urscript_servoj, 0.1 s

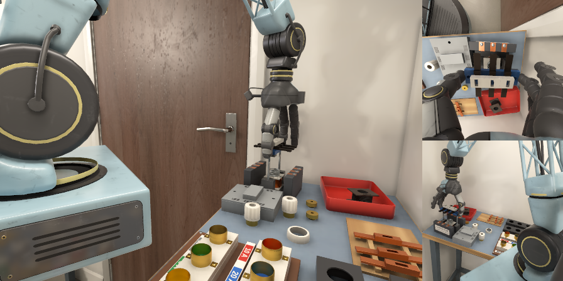R joints -4 17 1 120 3 43 -22, 597 56 141, 1 4 -100, 91 42 3, 110, tips 0 -69 176, 30 95 176, 0 65 178, -30 95 176. Torso joints 480. Camera 88 -397 264, 53 83 -17, 84 -54 0
servoj([-0.0679, 0.2999, 0.0187, 2.0866, 0.0514, 0.7432, -0.3901])
rq_move(71)
set_thumb([0.000, -0.069, 0.176])
set_index([0.030, 0.095, 0.176])
set_middle([0.000, 0.065, 0.178])
set_ring([-0.030, 0.095, 0.176])
set_torso([0.480])

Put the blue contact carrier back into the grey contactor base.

servoj([-0.0616, 0.3065, 0.0220, 2.0918, 0.0597, 0.7310, -0.3995])
rq_move(95)
set_thumb([0.000, -0.053, 0.177])
set_middle([0.000, 0.041, 0.178])
